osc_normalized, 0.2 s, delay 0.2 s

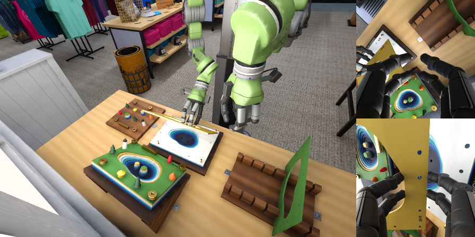R 474 -25 108, 75 4 -66, -66 -4 -75, 35, tips 18 -26 146, 18 26 145, -18 26 145, -18 -26 146. L 543 175 282, 0 -1 -100, 67 74 -1, 14, tips 18 15 146, 18 -15 146, -18 -15 147, -18 15 147. Base. Camera 873 235 622, -55 -44 -71, -54 83 -10

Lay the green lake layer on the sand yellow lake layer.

[-0.077, -0.017, -0.025, -0.018, 0.412, -0.005, 0.68, 0.000, 0.000, 0.000, 0.000, 0.000, 0.000, 0.000, 0.000, 0.000, 0.000, 0.000, 0.000, 0.064, 0.408, -0.064, 0.001, -0.006, 0.386, 0.77, 0.000, 0.000, 0.000, 0.000, 0.000, 0.000, 0.000, 0.000, 0.000, 0.000, 0.000, 0.000, 0.000, 0.000, 0.000]
